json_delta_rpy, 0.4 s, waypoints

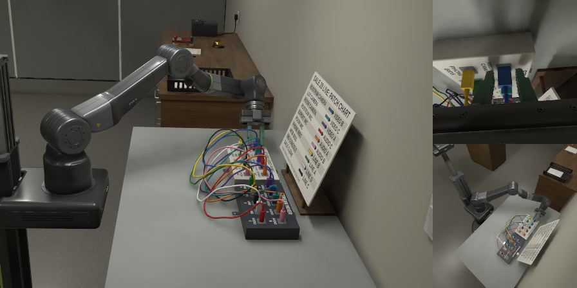R 691 253 924, 0 -62 -79, 100 1 0, 32. Base. Camera 369 -1478 1664, 9 91 -39, 100 -8 6

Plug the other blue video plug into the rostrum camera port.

{"arm": {"position": {"x": -1.1, "y": 33.7, "z": 80.1}, "rotation": {"roll": 13.5, "pitch": 0.0, "yaw": 0.3}}, "base": {"forward": -0.2, "left": -0.1, "turn_left": 0.0}}
